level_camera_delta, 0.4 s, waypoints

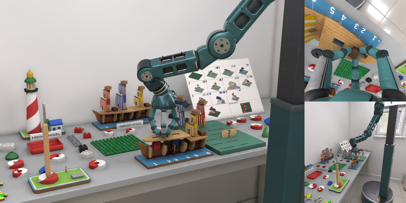R 43 477 1398, 0 100 0, -88 0 -48, 27, tips 0 -20 152, 19 11 152, -20 11 152. Base. Camera 1342, 0 25 97, 100 -1 0

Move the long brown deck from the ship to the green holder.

R461464564500472502485t500504499i491497496m509496496 B500500500
